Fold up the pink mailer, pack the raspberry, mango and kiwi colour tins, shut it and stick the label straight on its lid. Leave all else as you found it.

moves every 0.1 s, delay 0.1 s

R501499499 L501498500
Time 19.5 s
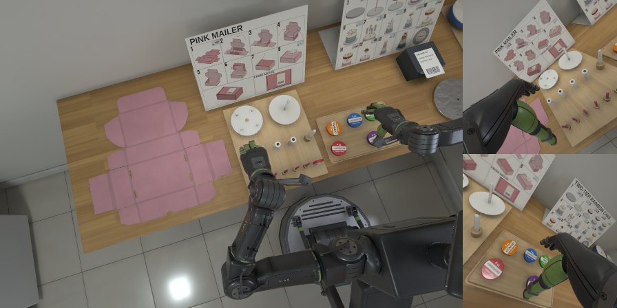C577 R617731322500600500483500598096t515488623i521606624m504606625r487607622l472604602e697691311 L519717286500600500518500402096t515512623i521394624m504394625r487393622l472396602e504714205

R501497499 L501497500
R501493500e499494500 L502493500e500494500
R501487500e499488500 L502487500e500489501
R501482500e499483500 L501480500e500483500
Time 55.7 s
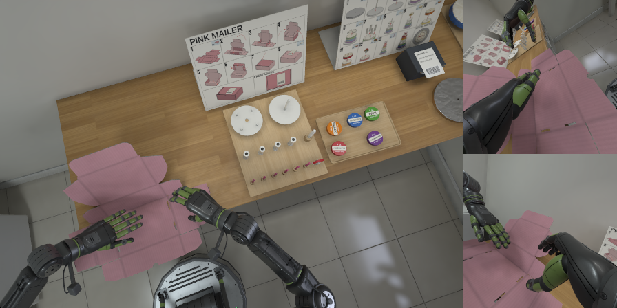C577 R459730252441580503441453566074t515502625i521591626m504591625r487592622l473591609e558720187 L402744231501600501416501446030t556396574i526357597m505346602r482355598l461380588e339708157

R486507479506501492500t500496500i500504500m500504500r501504500l499506498 L499499499
R484507478505503492500
R481508477505504492500t500496500i500505500m500505500r500505500l500504498
R480509476504505492500
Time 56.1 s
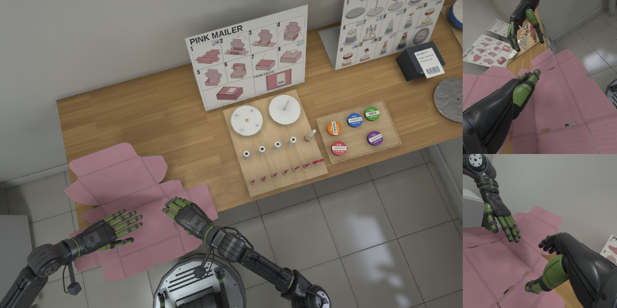C577 R453734243451586513437455564083t515498625i521596626m504596625r488596622l473596607e553727184 L401744231501600501416501446030t556396574i526357597m505346602r482355598l461380588e339708157

R479509475503506492500t500495500i500505500m500505500r500505500l499505498
R479509475504506492500l499505498
R479509476504506492500t500495499i500504499m500505500r500505500l499506497
R479510476503506492500
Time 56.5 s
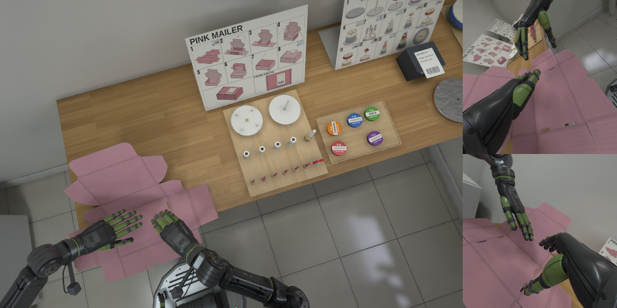C577 R444739233463590521438459567095t515492624i521602625m504601625r488602622l472601604e540739179 L401744231501600501416501446030t556396574i526357597m505346602r482355598l461379588e339708157

R479510476503506492500t500496499i500504499m500505500r500505500l500504498
R480510476504506492500
R484507481503504494500
R493502491
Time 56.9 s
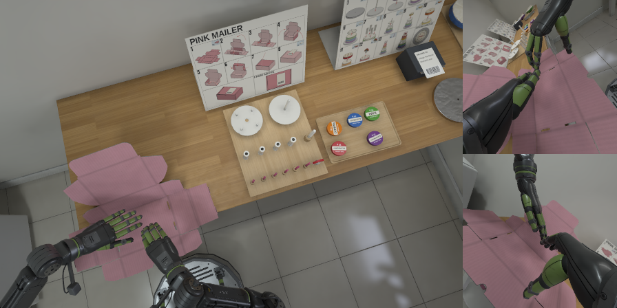C577 R436743224474592528440462570096t515488623i521606624m504606625r488607622l472604602e528747174 L401744231501600501416501446030t556396574i526357597m505346602r482355598l461379588e339708157

R499500498500500499500
R502499500
hold
Lt503502501i500502501l500501500
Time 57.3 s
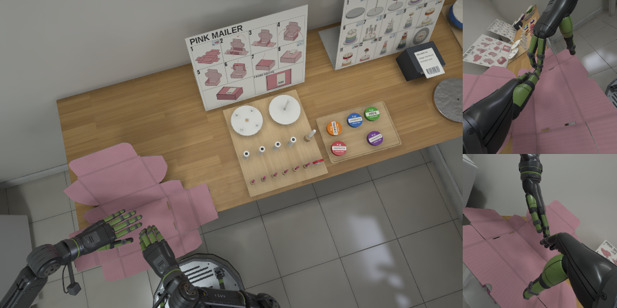C577 R436743223476593528439463570096t515488623i521606624m504606625r488607622l472604602e524748173 L401744231501600501416501446030t556396574i526357597m505346602r482355598l461379588e339708157

R500499499 Lt518519512i499509510m500507507r501502502
Lt521547530i497517516m499521516r502510510l501500500
Lt499574543i495531522m499531518r504523518l504504504
Lt456588539i496524516m500535515r504530519l508509508
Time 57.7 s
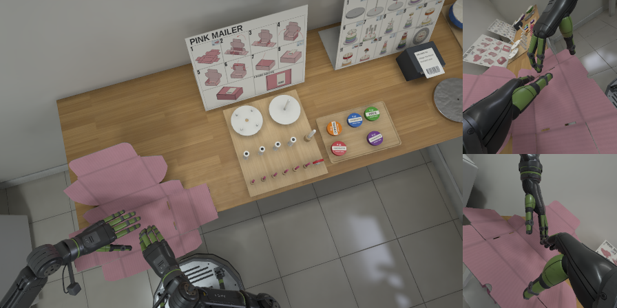C577 R436743223476593528439463570096t515488623i521606624m504606625r488607622l472604602e524748173 L401744231501600501416501446054t576441604i523376615m504368618r484367609l463383592e339708157

Lt446568520m500523508r503520511l509511509
Lt457540503i499508504m500514503r501514506l506508506
Lt480518497i500505502r501508502
Lt490507498
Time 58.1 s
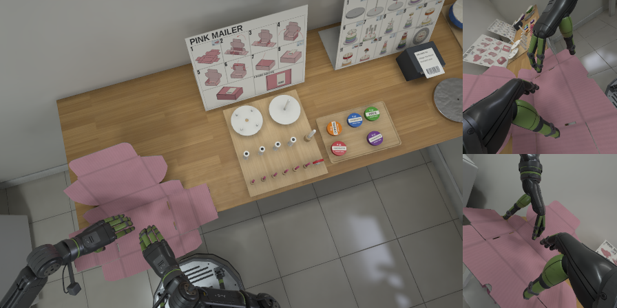C577 R436743223475593528439463570096t515488623i521606624m504606625r488607622l472604602e524748173 L401744231501600501416501446096t519510624i521393624m504393625r487392621l471395602e339708157

R501500497503500502500 L501511499t496501499i500502501m500502500r500503500l501502501
R503503493508501506500 L501531499t498499500m500502500
R504503491508501507500e522495481 L501533499
R502501494e521491507 L501516499
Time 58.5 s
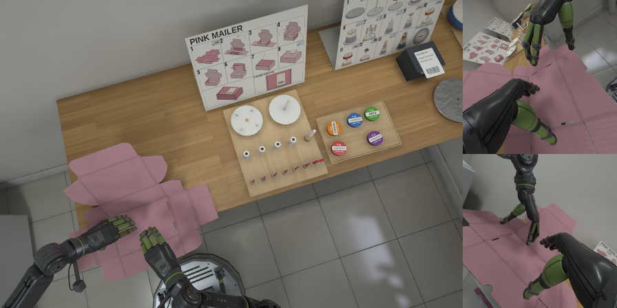C577 R436744221471589534442455568096t515488623i521606624m504606625r488607622l472604602e528748168 L401752231501600500416501446096t515511623i521395625m504395625r487395621l472397603e340711156

R500500498501499501500e517488527 L501503499
Re515486532 Ll500501501
R500499500e512485532
R500499498501500501500e511485527 L500500499l500500501
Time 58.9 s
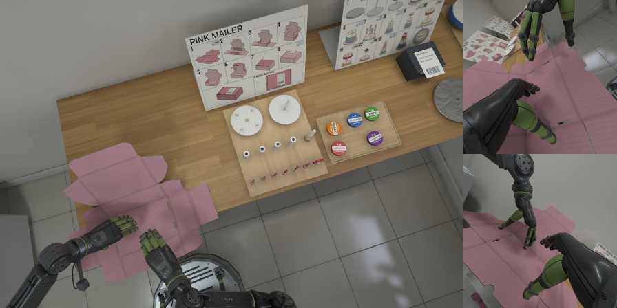C577 R436744221469588536443452567096t515488623i521606624m504606625r488607622l472604602e535743175 L401755231501600501416501446096t515510623i521396625m504395625r487395621l472397603e341712155

R502501494505500504500e514490504 L500507499
R504504490508500507500e517497481 L500515498
R504507484507500506500e514500473 L501517498
R504508481506500504500e512500473 L501515499
